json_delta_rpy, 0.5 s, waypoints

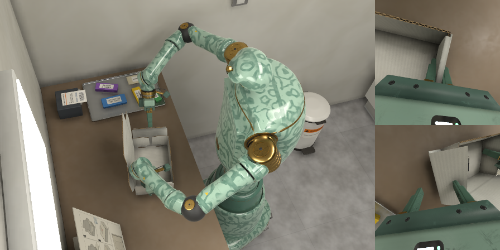R 432 -181 87, 1 52 -86, 0 86 52, 74. L 409 143 26, -38 1 -92, 1 100 1, 9. Base. Camera 492 993 1705, -12 -57 -81, -99 13 5

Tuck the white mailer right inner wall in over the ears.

{"right": {"position": {"x": -0.6, "y": 82.0, "z": -0.7}, "rotation": {"roll": 1.3, "pitch": -0.1, "yaw": -0.1}, "grip": 0.68}, "left": {"position": {"x": -2.7, "y": -0.5, "z": -3.9}, "rotation": {"roll": -0.6, "pitch": 1.9, "yaw": -0.1}, "grip": 0.00}, "base": {"forward": 0.0, "left": -0.1, "turn_left": 0.0}}
